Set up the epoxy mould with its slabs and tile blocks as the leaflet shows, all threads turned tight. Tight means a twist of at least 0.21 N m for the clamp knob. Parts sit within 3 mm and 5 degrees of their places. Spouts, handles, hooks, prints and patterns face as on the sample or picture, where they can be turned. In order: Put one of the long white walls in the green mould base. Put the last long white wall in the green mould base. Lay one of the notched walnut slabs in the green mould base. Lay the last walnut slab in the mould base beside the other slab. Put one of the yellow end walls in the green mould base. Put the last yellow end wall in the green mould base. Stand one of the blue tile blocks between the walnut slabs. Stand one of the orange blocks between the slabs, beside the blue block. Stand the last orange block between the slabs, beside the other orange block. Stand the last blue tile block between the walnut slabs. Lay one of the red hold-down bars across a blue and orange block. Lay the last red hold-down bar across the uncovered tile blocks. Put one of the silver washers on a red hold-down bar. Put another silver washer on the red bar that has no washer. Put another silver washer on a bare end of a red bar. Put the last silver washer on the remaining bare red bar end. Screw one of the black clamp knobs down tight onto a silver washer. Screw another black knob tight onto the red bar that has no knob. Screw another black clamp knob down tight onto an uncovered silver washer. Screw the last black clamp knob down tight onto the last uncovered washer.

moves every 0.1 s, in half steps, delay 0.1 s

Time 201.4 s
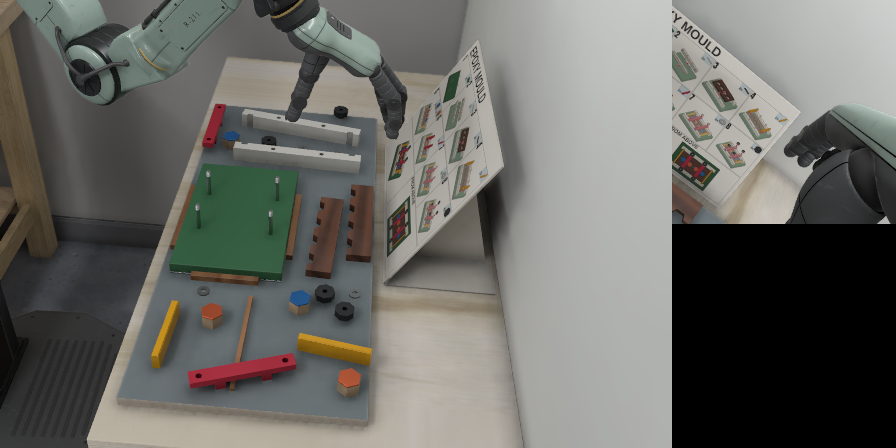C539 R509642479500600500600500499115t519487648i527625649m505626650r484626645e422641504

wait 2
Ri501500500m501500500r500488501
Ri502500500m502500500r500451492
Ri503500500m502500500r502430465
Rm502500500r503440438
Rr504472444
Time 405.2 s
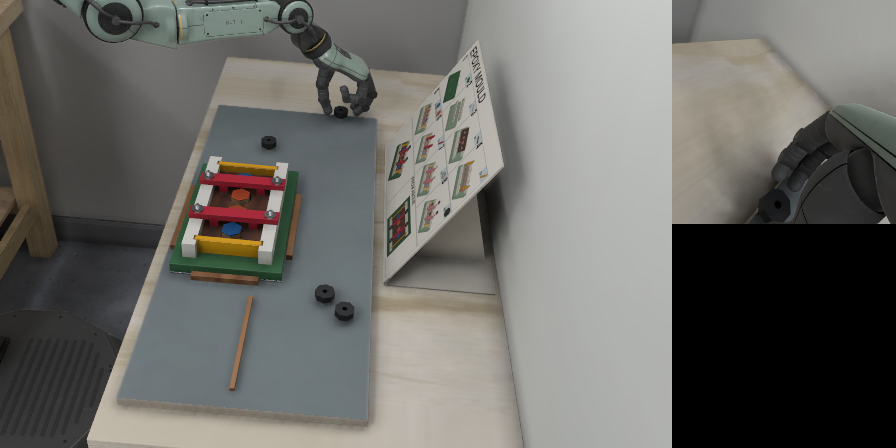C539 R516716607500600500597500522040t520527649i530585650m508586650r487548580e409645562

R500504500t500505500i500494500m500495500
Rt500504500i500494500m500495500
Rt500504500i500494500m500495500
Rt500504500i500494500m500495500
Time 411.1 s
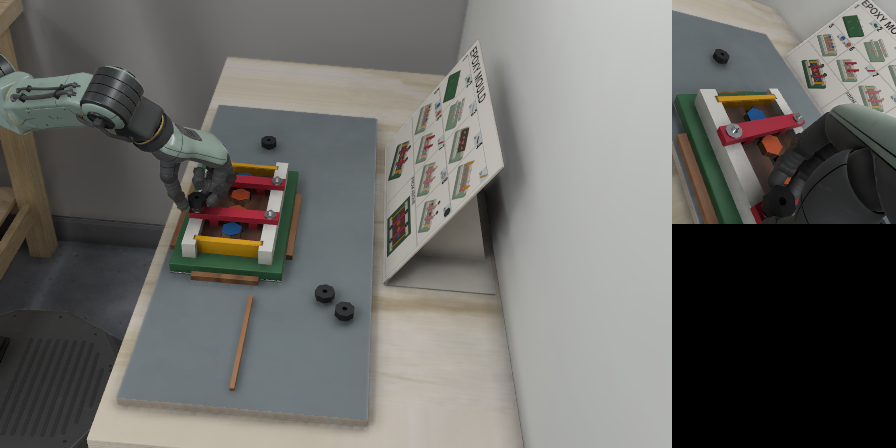C539 R452698500500600500586500551028t519531649i531577651m508578650r487551568e362667527

R509490510t501494500i500509499m500506500r500498506
R509492533t501496500i500507499m500505500r500499506
R513496552i500503500r500499507
R532500544t501503500r500499506
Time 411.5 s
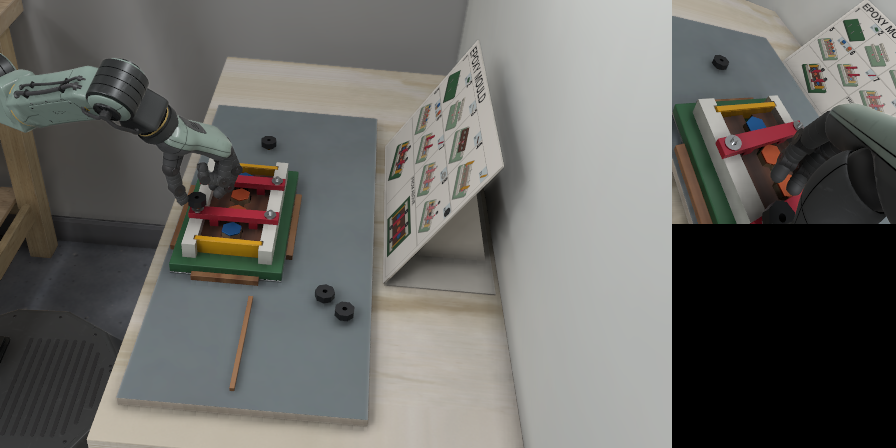C539 R454697505500600500586501551043t519522649i531585650m508584650r487549573e362667528

R554500522501500498500t501506499r500499505
R555500484t499507499
R540500451t496506499r500500502
R504500439t494502500
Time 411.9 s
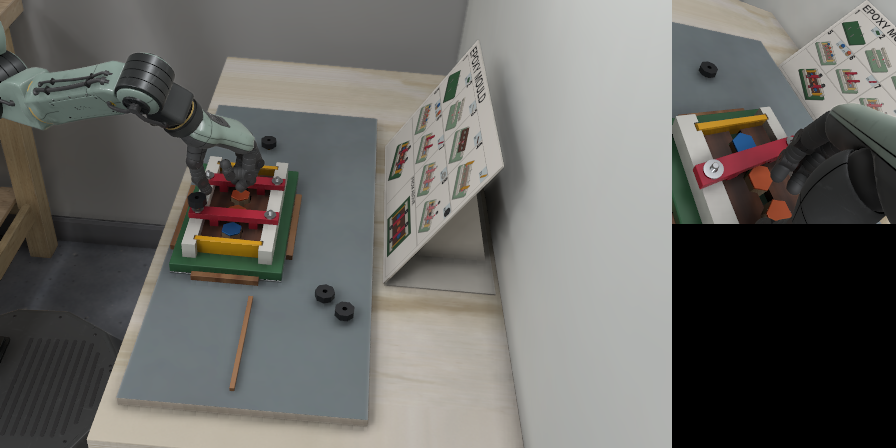C539 R464697507500600500586500551037t523529648i531585650m508584650r487548579e367666527

R467500447t495498500
R446500480
R441500516t500494501
R463502546t503495501
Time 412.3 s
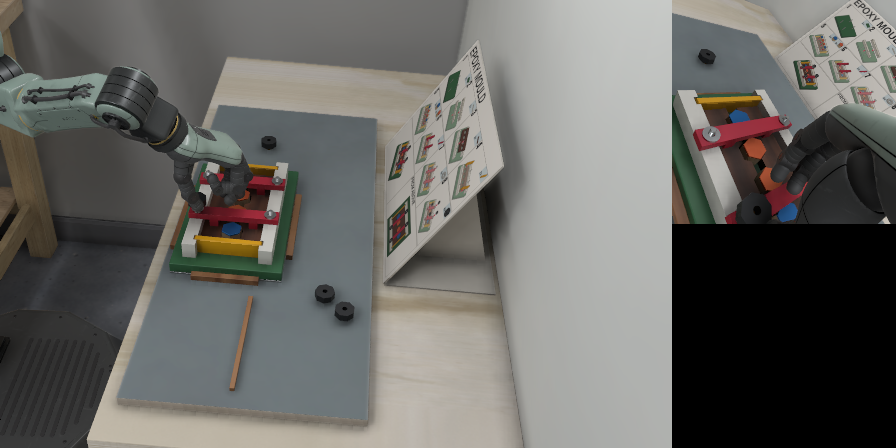C539 R457697499501600500586499551036t514529648i531585650m508584650r487548580e367666525

R496502561t506498501
R534502547t506502500
R556502521t504504500
R556500483t501506500
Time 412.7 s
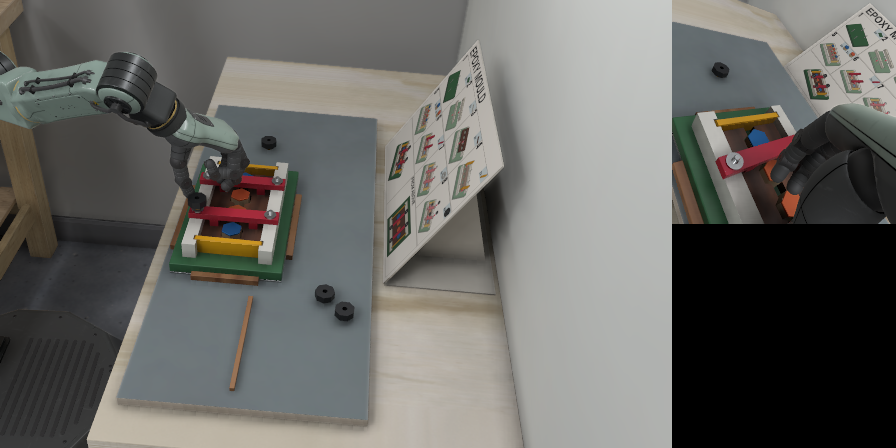C539 R459697510500600500586500551044t524522649i531585650m508584650r487548580e364667528

R539500453t496506499
R505500440t491502500
R474500445t492497500
R472500466t495493501
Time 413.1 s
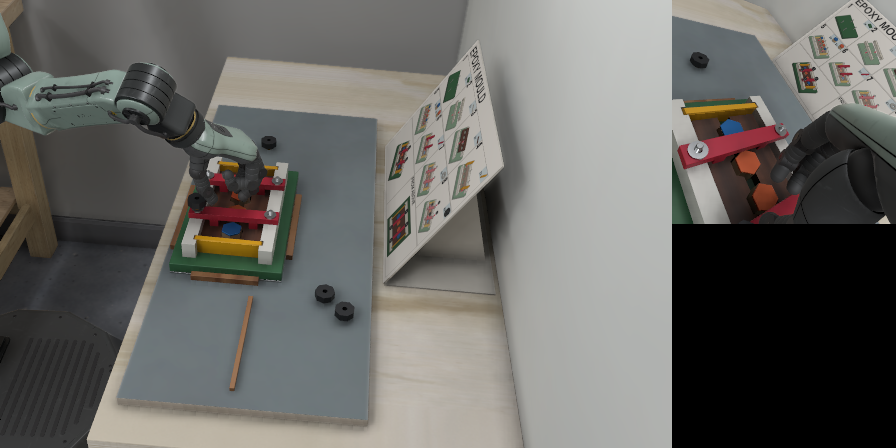C539 R463697501500600500586500551032t520534648i531585650m508584650r487548580e370665524

R486500491t498492501
Rt501497500
Rt502500500
hold
